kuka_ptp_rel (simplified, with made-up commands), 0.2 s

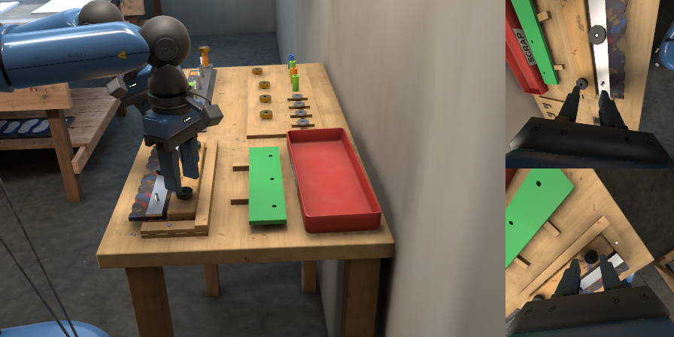R joints -32 34 57 0 -91 -136, 551 76 69, 0 0 -100, -21 -98 0, 37. L joints -6 -10 116 -13 -84 96, 455 228 87, 39 18 -90, -92 1 -39, 36. Torso joints 797. Base. Camera 928 -584 492, -31 82 -48, 94 33 -4

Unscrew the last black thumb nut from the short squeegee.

R: PTP_REL {A1 -0.87, A2 -0.56, A3 1.03, A4 -0.09, A5 -0.46, A6 24.86}
L: PTP_REL {A1 -5.33, A2 -5.89, A3 2.44, A4 -6.76, A5 8.92, A6 -14.80}
L: GRIP(18.5)
